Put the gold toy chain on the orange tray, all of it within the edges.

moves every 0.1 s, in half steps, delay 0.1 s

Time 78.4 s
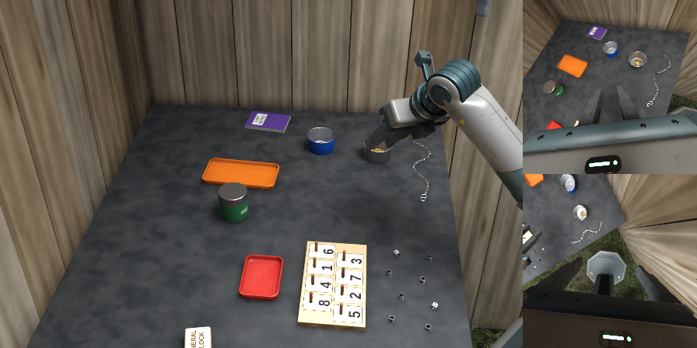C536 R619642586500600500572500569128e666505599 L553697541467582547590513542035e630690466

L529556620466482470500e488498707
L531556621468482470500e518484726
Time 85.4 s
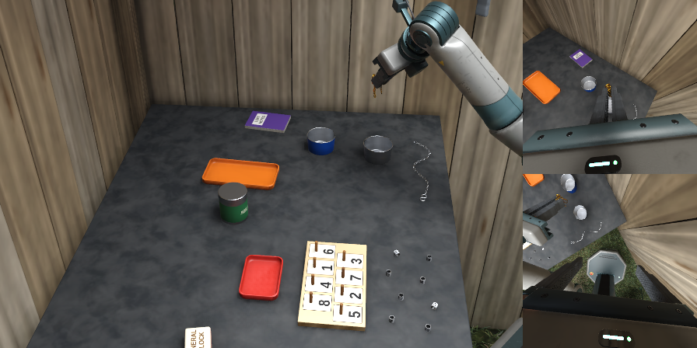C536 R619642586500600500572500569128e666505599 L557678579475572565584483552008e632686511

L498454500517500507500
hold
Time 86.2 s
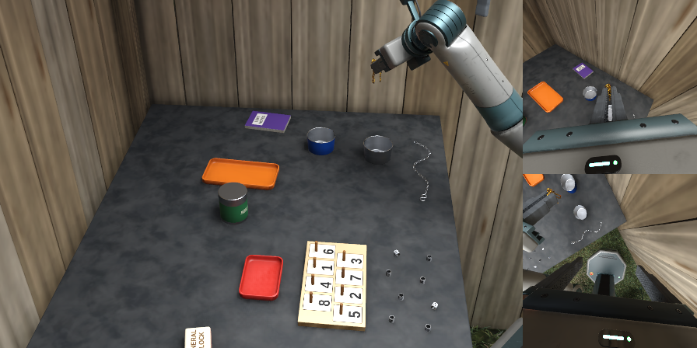C536 R619642586500600500572500569128e666505599 L556673579473566570584481551008e633686510

hold
hold
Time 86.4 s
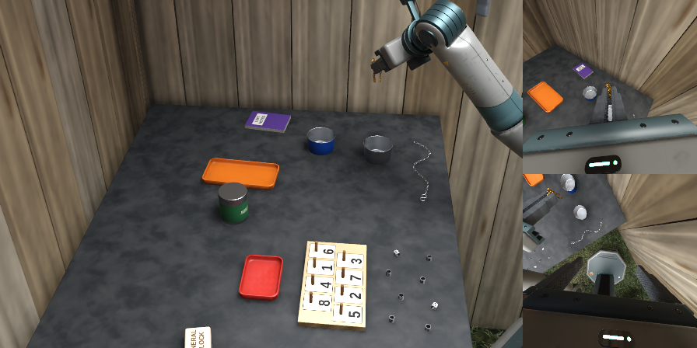C536 R619642586500600500572500569128e666505599 L556673579473566570584481551008e633686510

hold
hold
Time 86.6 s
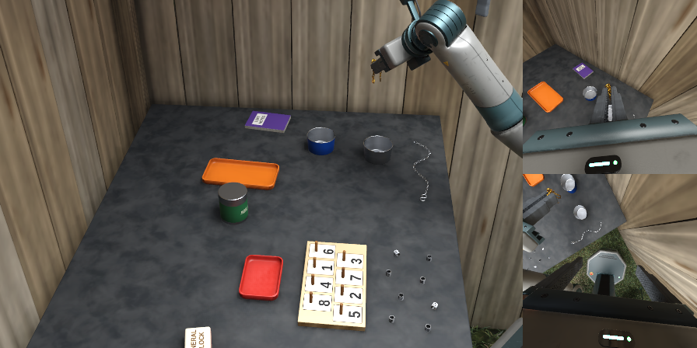C536 R619642586500600500572500569128e666505599 L556673579473566570584481551008e633686510

hold
hold
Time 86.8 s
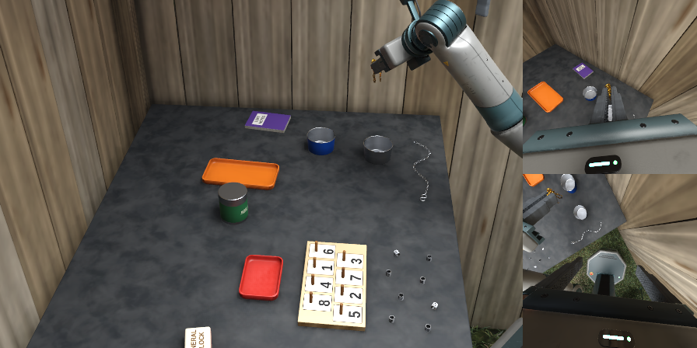C536 R619642586500600500572500569128e666505599 L556673579473566570584481551008e633686510

hold
hold
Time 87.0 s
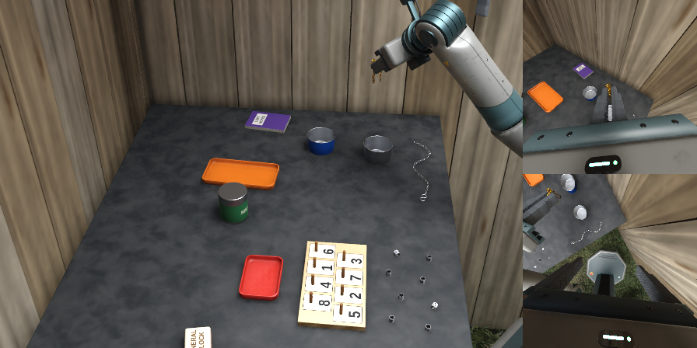C536 R619642586500600500572500569128e666505599 L556673579473566570584481551008e633686510

hold
hold
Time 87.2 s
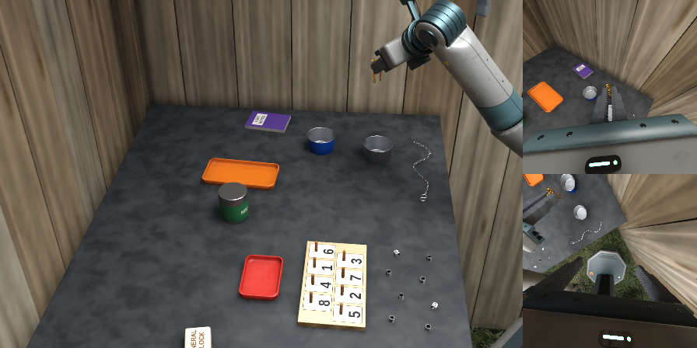C536 R619642586500600500572500569128e666505599 L556673579473566570584481551008e633686510

hold
hold
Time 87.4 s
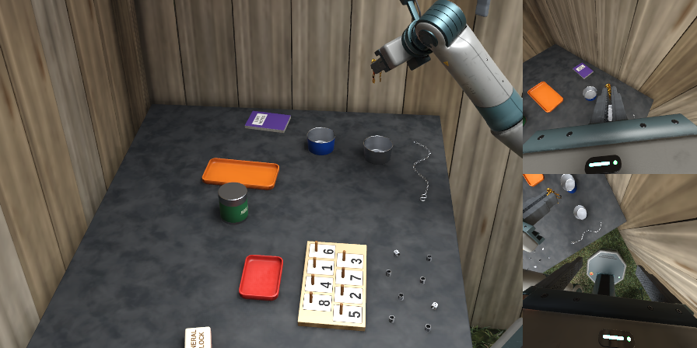C536 R619642586500600500572500569128e666505599 L556673579473566570584481551008e633686510

hold
hold
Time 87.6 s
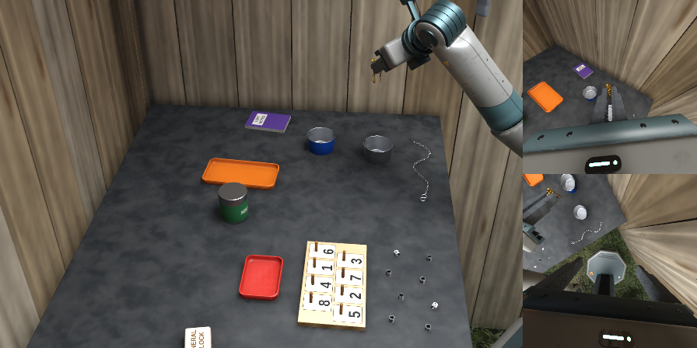C536 R619642586500600500572500569128e666505599 L556673579473566570584481551008e633686510

hold
hold
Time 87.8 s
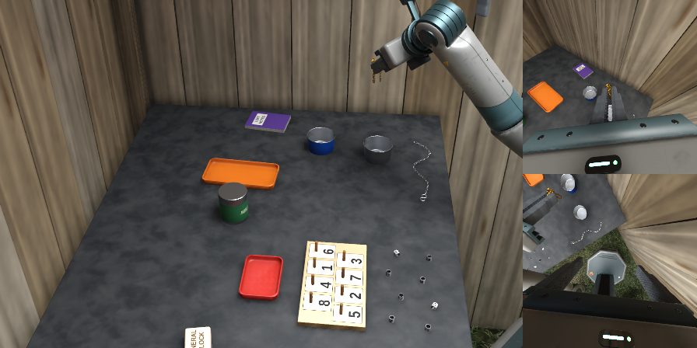C536 R619642586500600500572500569128e666505599 L556673579473566570584481551008e633686510

hold
hold
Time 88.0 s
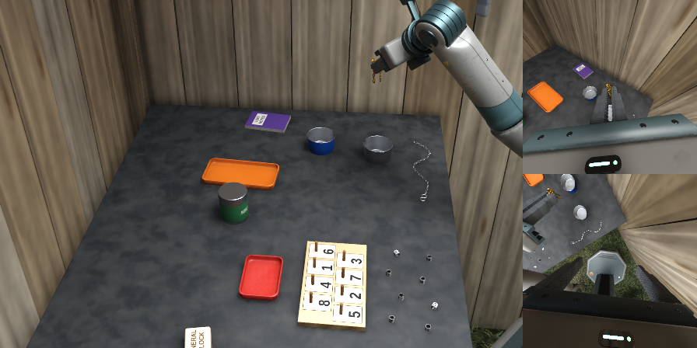C536 R619642586500600500572500569128e666505599 L556673579473566570584481551008e633686510

hold
hold
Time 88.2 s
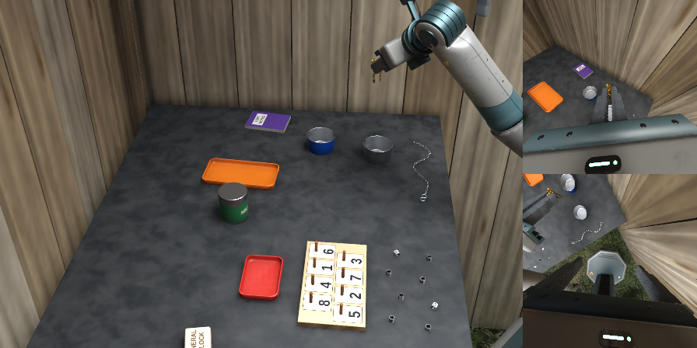C536 R619642586500600500572500569128e666505599 L556673579473566570584481551008e633686510

L494500499
L480502497500498500500
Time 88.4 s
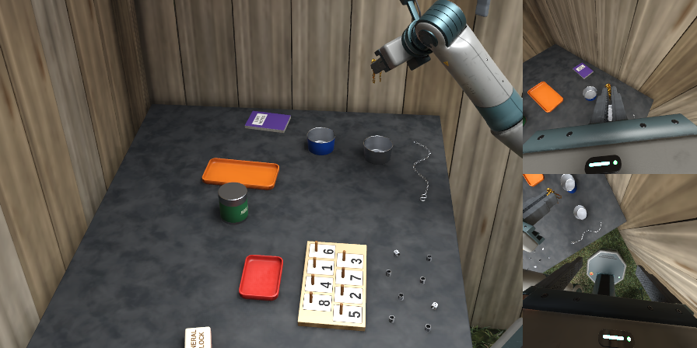C536 R619642586500600500572500569128e666505599 L556673579473566570584481551008e633686510

L459508491500494502500
L437514486499490504500
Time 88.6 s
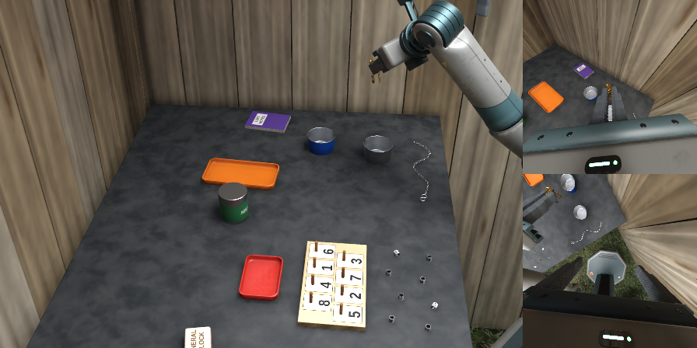C536 R619642586500600500572500569128e666505599 L554673578472566569584481552008e631686510

L412522481497486506500
L390528478497482508500e467490519
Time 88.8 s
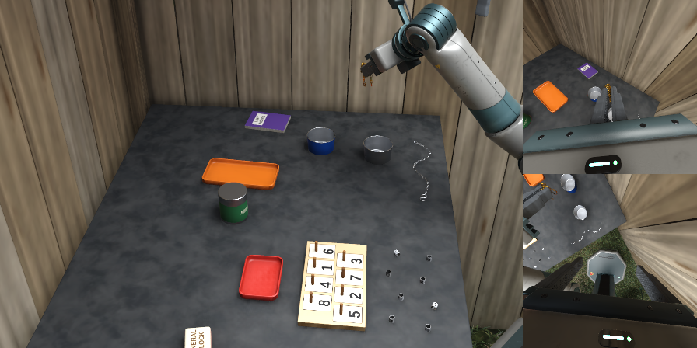C536 R619642586500600500572500569128e666505599 L547675577469566568582483555008e629686510

L376532476497480508500e462486524
L368534474499480508500e457484525
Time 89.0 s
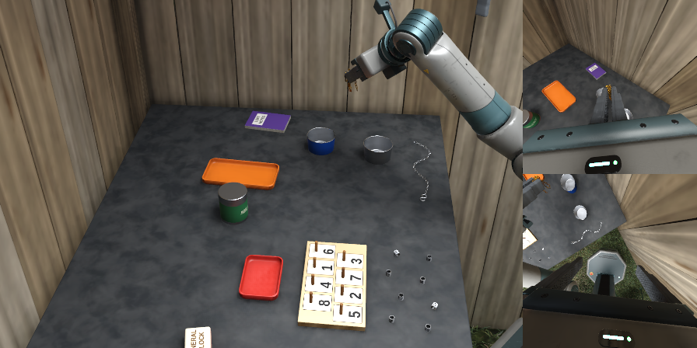C536 R619642586500600500572500569128e666505599 L537678575464566566579484559008e626685512

L365534472497478508500e458480536
L363534471496478510500e452478533
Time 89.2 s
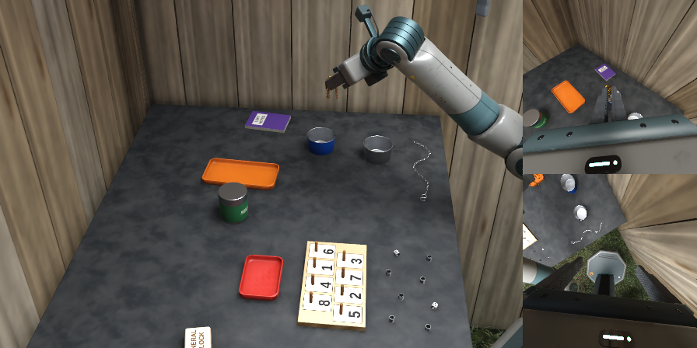C536 R619642586500600500572500569128e666505599 L526681573459566563576486563008e622684514

L365536472496478510500
L365536472496478510500
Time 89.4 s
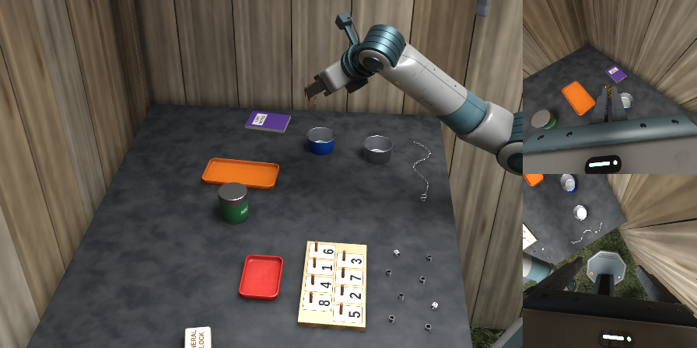C536 R619642586500600500572500569128e666505599 L514684571454566560573488568008e618682516

L367536472496478510500
L372540475496478510500
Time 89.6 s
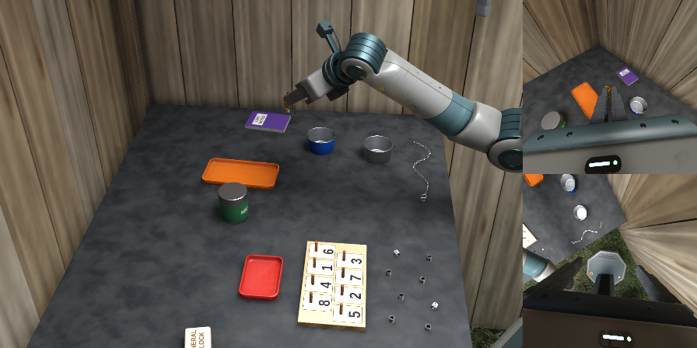C536 R619642586500600500572500569128e666505599 L503687568450565557569490572008e612680516

L388550476496478510500
L410562481496478510500e477480527
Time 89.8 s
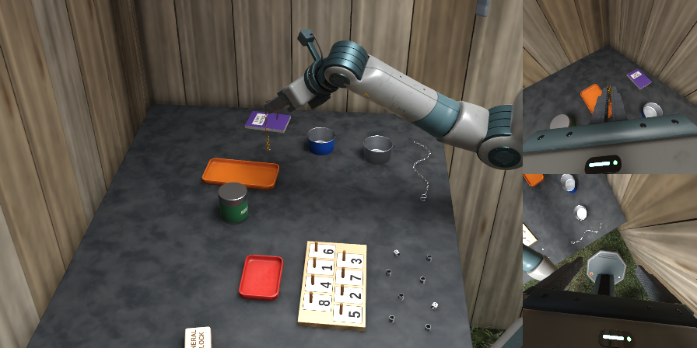C536 R619642586500600500572500569128e666505599 L492691566445564553565493576008e608678517

L436578485497478508500e501488531
L459590491497478508500e516494529
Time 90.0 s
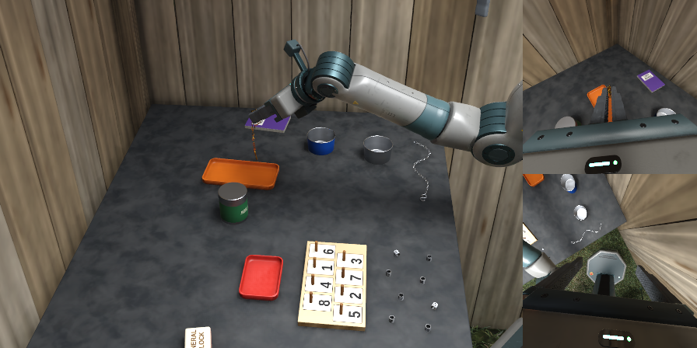C536 R619642586500600500572500569128e666505599 L486697565441563549560494580008e607677519

L478606496497478508500e526504516
L488610498496478510500e529504511
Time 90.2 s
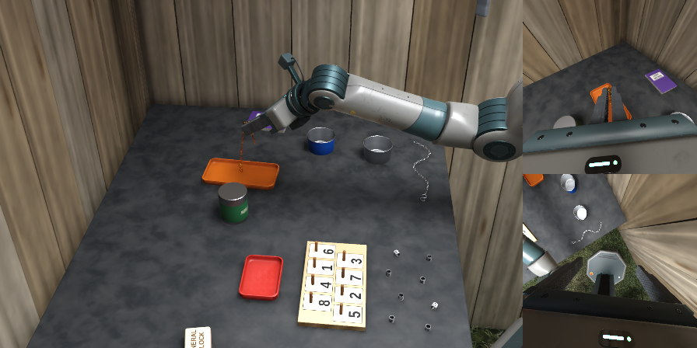C536 R619642586500600500572500569128e666505599 L483706564437563545555496583008e609677520

L490608500497482508500e517502507
L488600502497486508500
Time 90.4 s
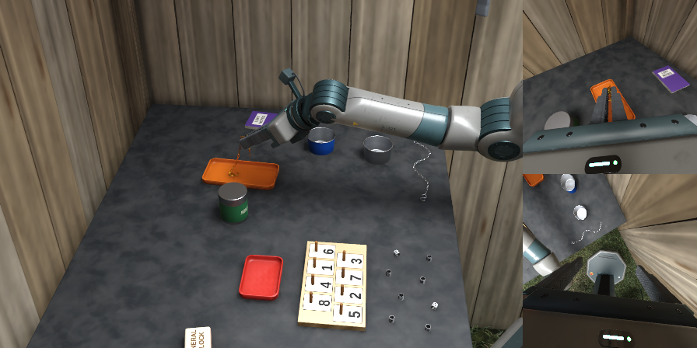C536 R619642586500600500572500569128e666505599 L482715564433562541551498586008e611678521

L481582505499490504500e487488516
L479562507499492504500e480482525
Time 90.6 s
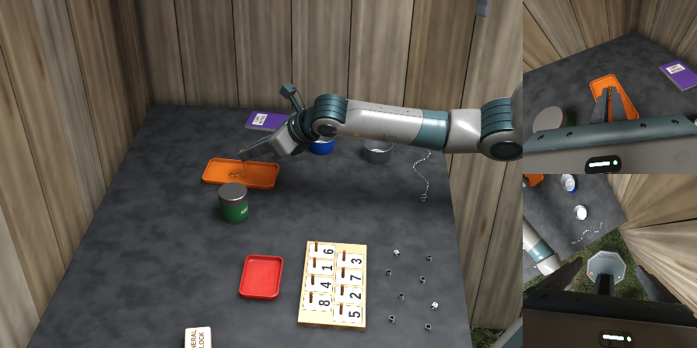C536 R619642586500600500572500569128e666505599 L480723565431561538548499588008e610677521

L481540507e476480522
L487524504
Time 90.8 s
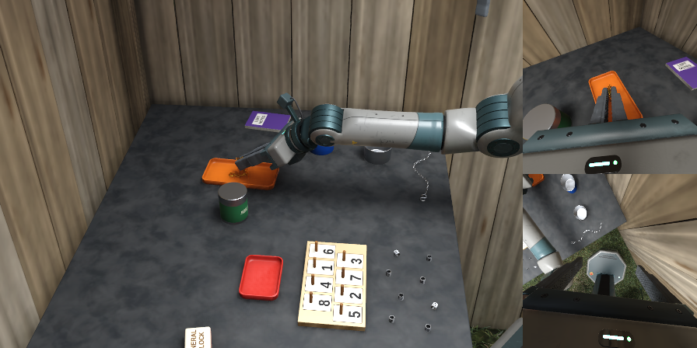C536 R619642586500600500572500569128e666505599 L478727565430560537547500589008e609676523

L494510501
hold
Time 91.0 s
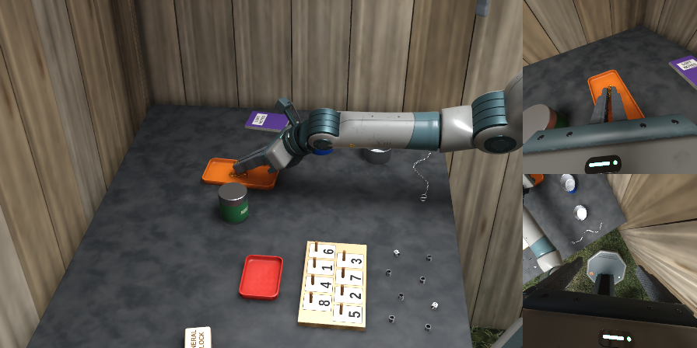C536 R619642586500600500572500569128e666505599 L477729565429560537546500589008e607675523

hold
hold
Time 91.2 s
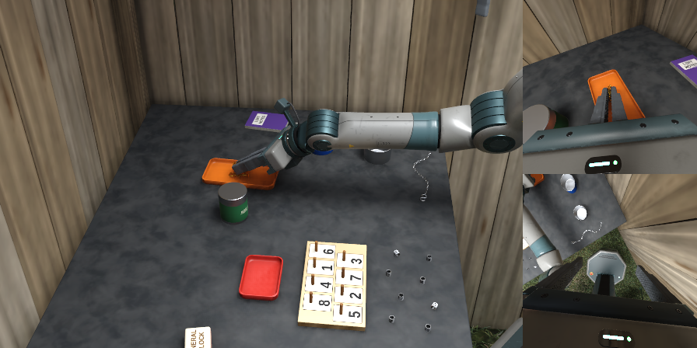C536 R619642586500600500572500569128e666505599 L477729566429560537546500589008e607675524

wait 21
L502498500500500500532
hold
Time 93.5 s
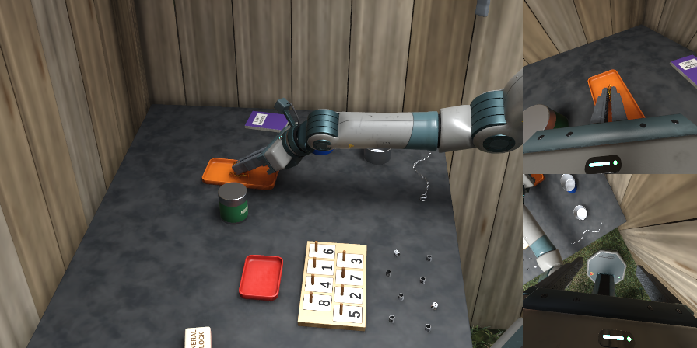C536 R619642586500600500572500569128e666505599 L477729566429560537546500589008e607675524

hold
L502496498
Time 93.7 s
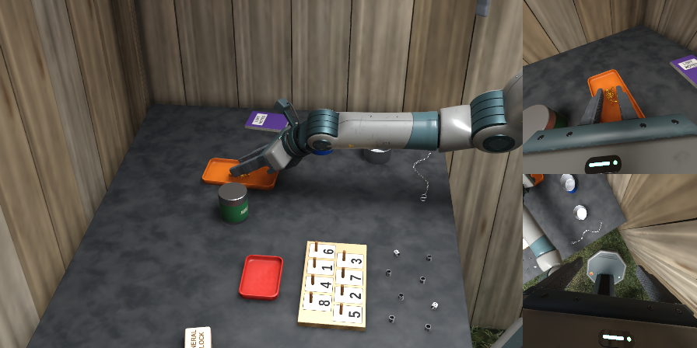C536 R619642586500600500572500569128e666505599 L477729566429560537546500589040e607675524

hold
L504490499
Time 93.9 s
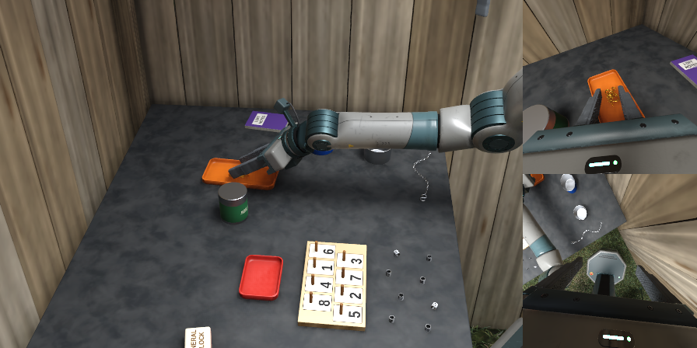C536 R619642586500600500572500569128e666505599 L477729566429560537546500589040e607675524

L507482497
L515460494
